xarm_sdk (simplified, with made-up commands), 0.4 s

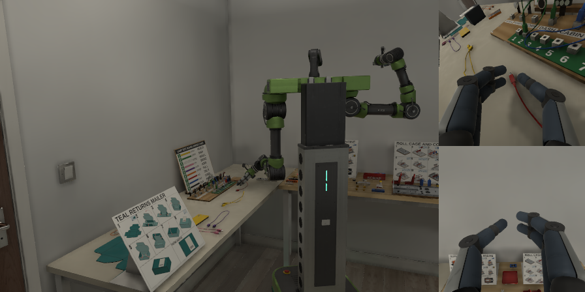R 299 -550 1601, 86 -50 -13, -49 -87 8, 15, tips 0 -16 145, 12 16 147, -12 15 147. L 360 408 829, -48 74 -47, 86 29 -43, 18, tips 0 18 146, 12 -18 146, -12 -17 147. Base. Camera -1972 689 1500, 98 -6 -17, -7 -100 -4
right.set_servo_cartesian([298.6, -549.8, 1601.4, 149.4, -81.1, 0.7])
right.set_gripper_position(101)
right.move_thumb(0.0, -16.4, 145.4)
right.move_index(11.5, 15.9, 146.7)
right.move_middle(-11.5, 15.4, 146.6)
left.set_servo_cartesian([359.5, 407.9, 829.0, -137.6, -50.6, 73.3])
left.set_gripper_position(121)
left.move_thumb(0.0, 17.9, 145.8)
left.move_index(11.5, -17.5, 146.4)
left.move_middle(-11.5, -16.9, 146.8)
base.move(0.0, 0.0, 0.0)

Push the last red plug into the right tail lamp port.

right.set_servo_cartesian([298.6, -549.7, 1601.4, 149.6, -81.1, 0.4])
left.set_servo_cartesian([351.0, 417.6, 810.3, -137.6, -50.6, 73.3])
left.move_thumb(0.0, 17.4, 145.2)
left.move_index(11.5, -17.7, 146.3)
left.move_middle(-11.5, -17.0, 146.7)
